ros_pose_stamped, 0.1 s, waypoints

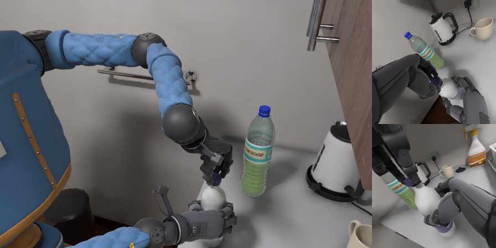R 583 136 136, -5 88 -47, 100 6 1, 58, tips 17 9 123, 27 83 125, 6 83 124, -15 79 121. L 581 145 235, -1 0 -100, -41 -91 0, 22, tips 17 -27 123, 25 -67 124, 6 -66 124, -14 -43 56. Camera 683 -384 717, -27 81 -53, 95 32 0
right_pose: {position: {x: 0.5830, y: 0.1365, z: 0.1364}, orientation: {x: -0.586, y: -0.626, z: -0.353, w: 0.374}}
right_gripper: {position: 0.0577}
right_thumb: {thumb_x: 0.0172, thumb_y: 0.0090, thumb_z: 0.1235}
right_index: {index_x: 0.0269, index_y: 0.0832, index_z: 0.1245}
right_middle: {middle_x: 0.0056, middle_y: 0.0832, middle_z: 0.1245}
right_ring: {ring_x: -0.0154, ring_y: 0.0786, ring_z: 0.1215}
left_pose: {position: {x: 0.5806, y: 0.1452, z: 0.2352}, orientation: {x: -0.978, y: 0.209, z: 0.006, w: 0.001}}
left_gripper: {position: 0.0225}
left_thumb: {thumb_x: 0.0167, thumb_y: -0.0275, thumb_z: 0.1229}
left_index: {index_x: 0.0254, index_y: -0.0673, index_z: 0.1245}
left_middle: {middle_x: 0.0056, middle_y: -0.0656, middle_z: 0.1239}
left_ring: {ring_x: -0.0135, ring_y: -0.0427, ring_z: 0.0565}

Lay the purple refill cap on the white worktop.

right_pose: {position: {x: 0.5827, y: 0.1374, z: 0.1369}, orientation: {x: -0.585, y: -0.626, z: -0.354, w: 0.374}}
right_gripper: {position: 0.0432}
right_thumb: {thumb_x: 0.0200, thumb_y: 0.0386, thumb_z: 0.1189}
right_index: {index_x: 0.0259, index_y: 0.0668, index_z: 0.1226}
right_middle: {middle_x: 0.0056, middle_y: 0.0729, middle_z: 0.1226}
right_ring: {ring_x: -0.0154, ring_y: 0.0765, ring_z: 0.1216}
left_pose: {position: {x: 0.5697, y: 0.1899, z: 0.2443}, orientation: {x: -0.958, y: 0.285, z: 0.004, w: -0.002}}
left_gripper: {position: 0.0080}
left_thumb: {thumb_x: 0.0200, thumb_y: -0.0512, thumb_z: 0.1147}
left_index: {index_x: 0.0244, index_y: -0.0551, index_z: 0.1210}
left_middle: {middle_x: 0.0056, middle_y: -0.0553, middle_z: 0.1197}
left_ring: {ring_x: -0.0134, ring_y: -0.0428, ring_z: 0.0564}
